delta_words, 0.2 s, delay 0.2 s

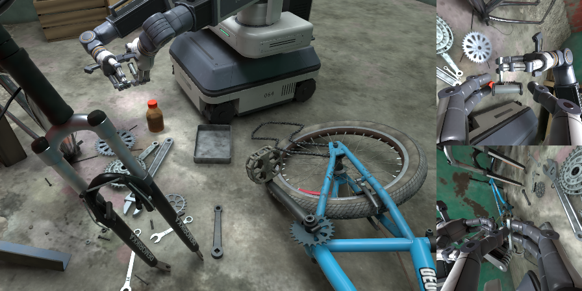R -320 535 935, 62 25 -75, -15 97 20, 1, tips 0 -8 145, 12 10 146, -12 11 146. L -279 480 921, -51 71 49, -38 -70 61, 60, tips 0 39 146, 12 -38 147, -12 -38 147. Camera 821, 0 66 75, 100 0 0

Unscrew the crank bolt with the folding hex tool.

R right 1 up 2 away 4 tipaway 5 cw 13 tipright 7 close 1t500529481i500475487m500474486 L left 3 up 4 near 9 tipnear 3 ccw 8 tipleft 4 open 1t500500500i500501499m500500500
